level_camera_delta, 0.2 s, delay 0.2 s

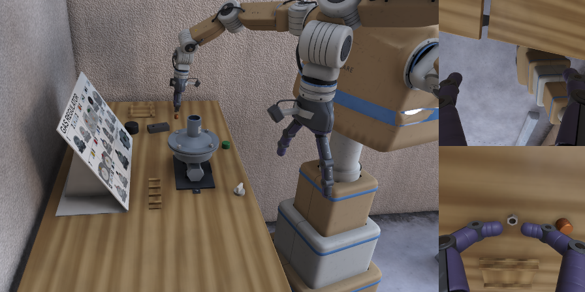R -150 701 1534, -14 99 -3, 18 0 -98, 20, tips 0 -19 130, 0 18 131. L 178 392 618, 0 100 0, -41 0 91, 126, tips 0 75 146, 0 -74 147. Base. Camera 714, 3 49 87, 100 -5 0

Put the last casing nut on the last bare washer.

R500516499500501500500t500500500i500500500 L500500500500500500500 B500500500
